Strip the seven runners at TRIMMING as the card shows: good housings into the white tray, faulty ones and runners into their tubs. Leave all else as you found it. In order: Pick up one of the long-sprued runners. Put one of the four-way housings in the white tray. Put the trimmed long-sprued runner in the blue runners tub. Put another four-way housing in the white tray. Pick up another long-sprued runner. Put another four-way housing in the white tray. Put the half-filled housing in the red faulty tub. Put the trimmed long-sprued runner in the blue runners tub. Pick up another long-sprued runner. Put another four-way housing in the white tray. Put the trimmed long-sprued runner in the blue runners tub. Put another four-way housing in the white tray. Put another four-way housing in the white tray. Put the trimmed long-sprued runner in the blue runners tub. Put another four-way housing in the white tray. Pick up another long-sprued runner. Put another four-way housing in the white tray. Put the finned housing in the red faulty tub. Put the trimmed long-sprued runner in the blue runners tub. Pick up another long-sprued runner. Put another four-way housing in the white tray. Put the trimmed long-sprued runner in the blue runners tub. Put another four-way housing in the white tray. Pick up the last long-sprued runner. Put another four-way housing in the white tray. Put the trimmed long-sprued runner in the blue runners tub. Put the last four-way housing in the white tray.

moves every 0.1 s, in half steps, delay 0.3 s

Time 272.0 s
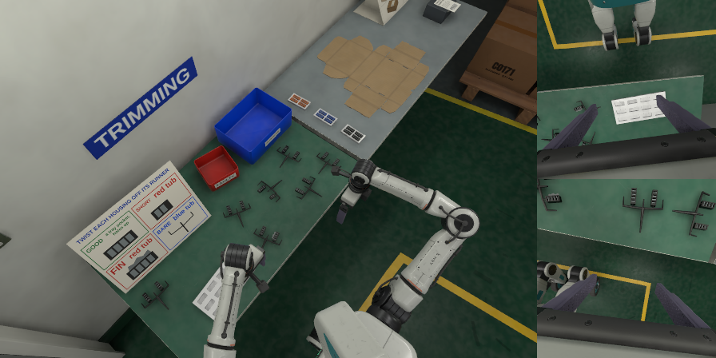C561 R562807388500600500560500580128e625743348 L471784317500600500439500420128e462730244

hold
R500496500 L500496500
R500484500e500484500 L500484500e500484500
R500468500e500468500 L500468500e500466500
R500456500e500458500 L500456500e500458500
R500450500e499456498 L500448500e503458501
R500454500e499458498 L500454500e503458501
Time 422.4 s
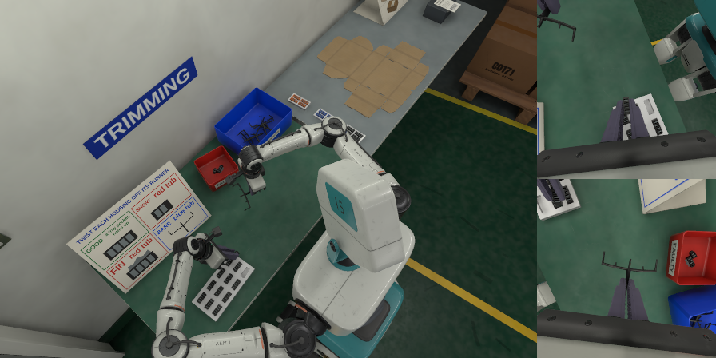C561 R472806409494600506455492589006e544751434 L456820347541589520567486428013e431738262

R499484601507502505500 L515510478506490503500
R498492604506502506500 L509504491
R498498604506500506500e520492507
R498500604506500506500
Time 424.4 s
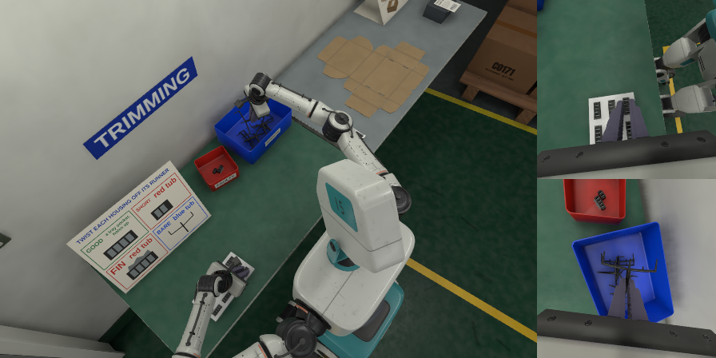C561 R471800485482597519457475587006e547747436 L464826335528588538581500441013e437744239

R500542500
R499522498
hold
R500500500
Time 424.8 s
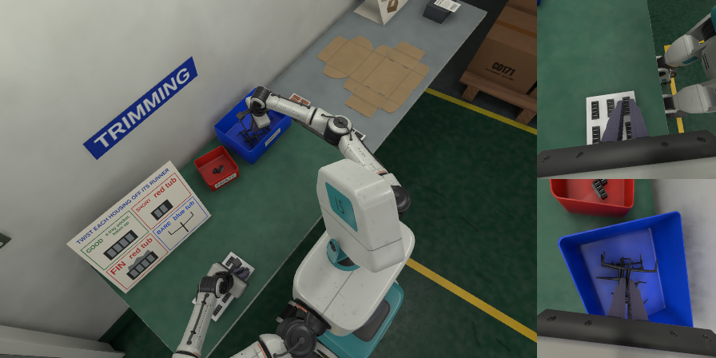C561 R470816485482597518457476587006e548754437 L464829336527588538581501441013e437745239

hold
R500500500500500500540 L500502500500500500510
R500500500500500500540
R500500500500500500540
R500500500500500500540
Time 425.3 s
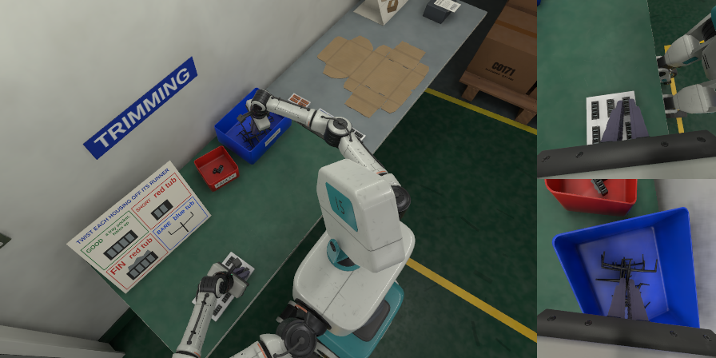C561 R470819485482597518457475587006e548756437 L464829336527588538581501441013e437745239

R500500500500500500540
R500500500500500500540
R500500500500500500525
hold
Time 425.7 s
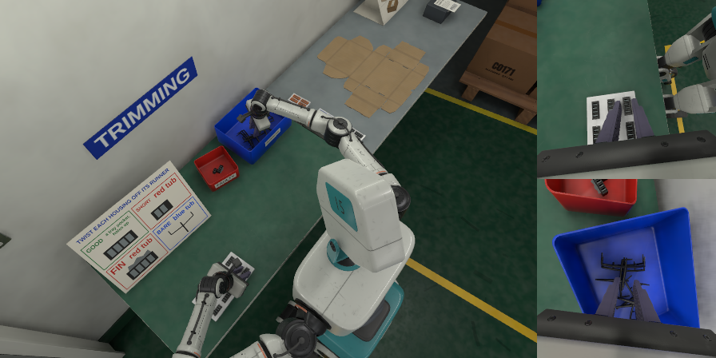C561 R470819485482597518457475587039e548756437 L464829336527588538581501442023e437745239

R500496500 L500498500
R500474500 L497478495
R500446500 L490458490
R503424496 L470454471
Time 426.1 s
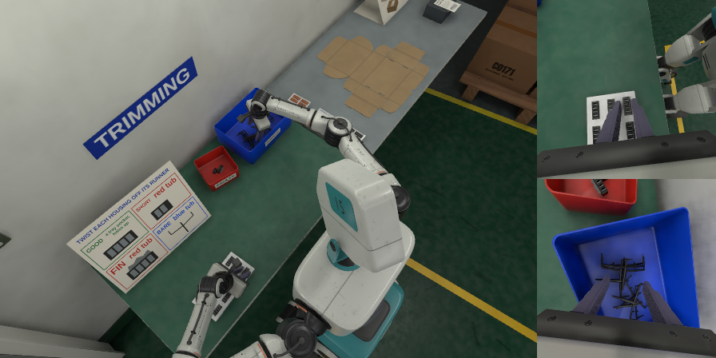C561 R470819485482597518457475587072e549756437 L464829336527588538581501442023e437745239

R507416492 L450462450
R524432473 L434464438
R546458452e571482529 L428462432
R565480436 L426460429
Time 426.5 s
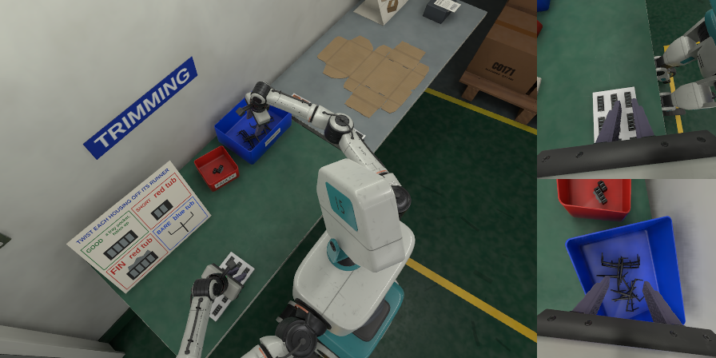C561 R471806484482597518457475587072e549751437 L459821331527588538581501442023e440745234

R571490426 L426460429
R572494424 L427462430
R568496428 L429464434
R555498442 L443472447
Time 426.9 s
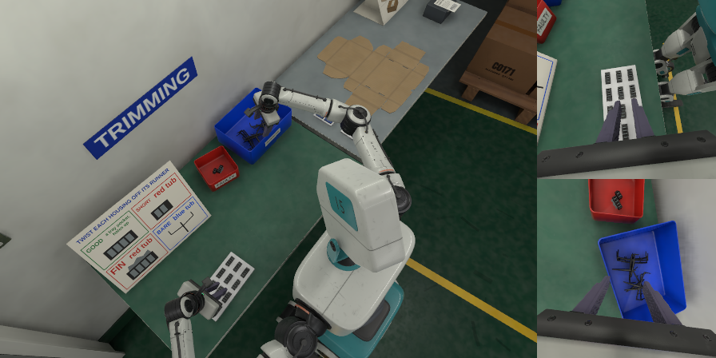C561 R481797473482596520458474587072e563747442 L444813316527588539581501442023e450750220

R539498458 L462480464
R520500478 L479490482
L492498493
R500502500499500498500
